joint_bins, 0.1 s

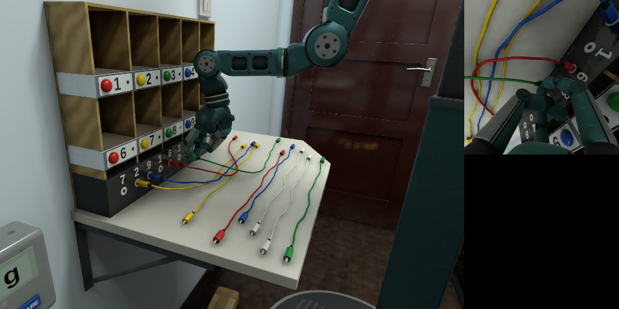R joints -33 12 74 4 -101 15, 418 211 57, 40 13 -91, 86 29 42, 19, tips 0 29 106, 10 6 149, -11 6 151. Torso joints 819. Base. Camera -150 751 353, 60 -72 -35, -76 -65 4

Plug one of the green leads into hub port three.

128 129 124 127 133 127 31 128 128 128 128 128 128 128 128 128 128 128 128 128
